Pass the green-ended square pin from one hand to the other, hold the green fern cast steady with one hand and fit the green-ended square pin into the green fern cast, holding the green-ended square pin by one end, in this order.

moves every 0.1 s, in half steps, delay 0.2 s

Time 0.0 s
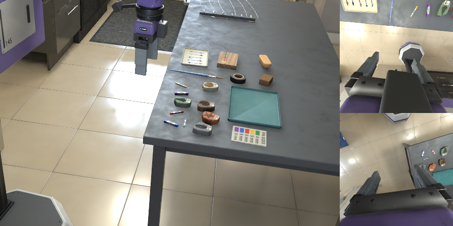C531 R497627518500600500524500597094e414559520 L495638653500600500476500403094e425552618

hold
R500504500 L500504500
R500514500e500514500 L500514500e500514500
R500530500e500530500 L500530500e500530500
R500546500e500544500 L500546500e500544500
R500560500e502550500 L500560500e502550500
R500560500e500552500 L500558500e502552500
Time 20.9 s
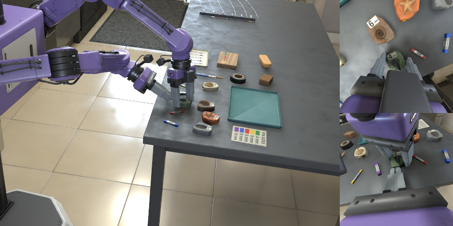C531 R518694598586548482480500402002e438639536 L529697593514598485427500431056e448604613

R506500498
hold
R500500498
hold
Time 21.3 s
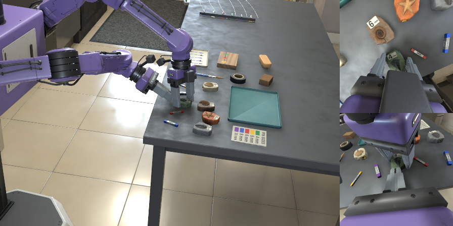C531 R519694598586549483480500402002e438640536 L529697592514598485427500432056e448604613

hold
hold
R502500500500500500510
hold
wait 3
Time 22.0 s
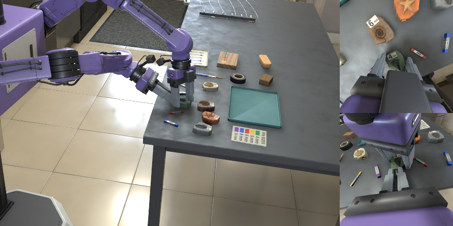C531 R520694598586549483480500402012e438640536 L529697593514598485427500431056e448604613

hold
R496494500 L500500500500500500511
R490488502
R478478503
R464470506
R447462509 L498494502
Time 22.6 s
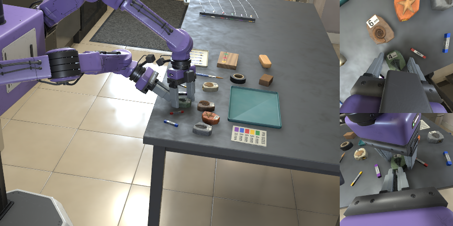C531 R519694598586549483480500402012e438639536 L529697593514598485427499431067e448604613

R433458513 L496484504
R431460515 L494468506
R437468513 L492452508
R456478508 L490434509
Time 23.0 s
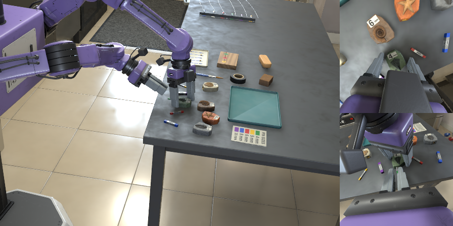C531 R511688599586548483480500402012e437633534 L529696593514598485427499431067e448603613

L487420513
L487418513e468466506
R498498500 L489428511
L492450508
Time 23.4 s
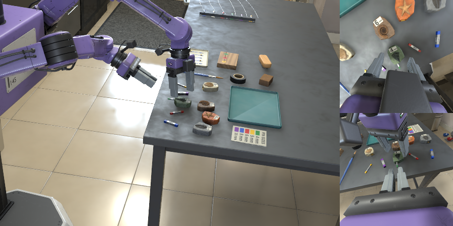C531 R503683601586548483480500402012e436628534 L527686594514598485427500431067e444598615

L496474504
hold
hold
hold
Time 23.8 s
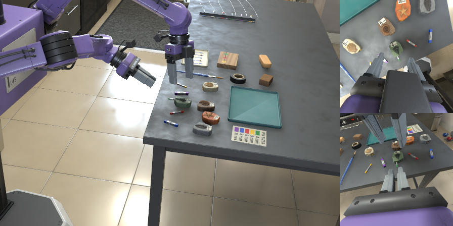C531 R502683601586549483480500402012e436627534 L526676596514598485427500431067e440594616

hold
hold
hold
hold
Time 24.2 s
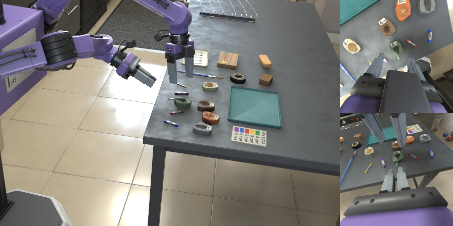C531 R502683601586549483480500402012e436627534 L526675596514598485427500431067e440594616

hold
hold
hold
hold
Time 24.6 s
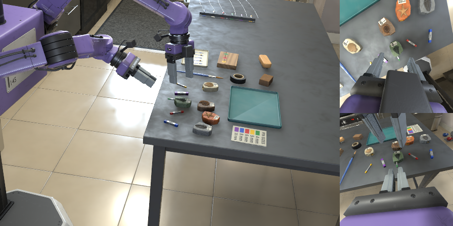C531 R502683601586549483480500402012e436627534 L526675596514598485427499431067e440594616

done
